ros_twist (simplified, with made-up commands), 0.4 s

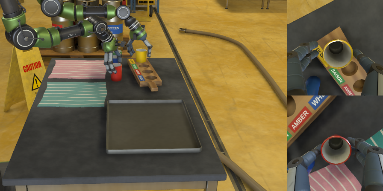R 557 -14 58, 21 -15 -97, -58 -82 0, 48, tips 0 -32 145, 12 32 146, -12 34 146. L 704 183 66, 15 20 -97, 81 -58 1, 78, tips 0 49 145, 12 -46 146, -12 -46 147. Base. Camera 358 -1865 729, 16 90 -40, 99 -17 2

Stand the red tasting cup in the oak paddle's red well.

right_twist: {linear: {x: 0.040, y: 0.010, z: 0.128}, angular: {x: 0.00, y: 0.00, z: -0.12}}
right_gripper: {position: 0.033}
right_thumb: {thumb_x: 0.000, thumb_y: 0.000, thumb_z: 0.000}
right_index: {index_x: 0.000, index_y: 0.000, index_z: 0.000}
right_middle: {middle_x: 0.000, middle_y: 0.000, middle_z: 0.000}
left_twist: {linear: {x: -0.028, y: 0.002, z: 0.111}, angular: {x: -0.09, y: 0.11, z: -0.29}}
left_gripper: {position: 0.078}
left_thumb: {thumb_x: 0.000, thumb_y: 0.000, thumb_z: 0.000}
left_index: {index_x: 0.000, index_y: 0.000, index_z: 0.000}
left_middle: {middle_x: 0.000, middle_y: 0.000, middle_z: 0.000}
cmd_vel: {linear: {x: 0.000, y: 0.000}, angular: {z: 0.000}}
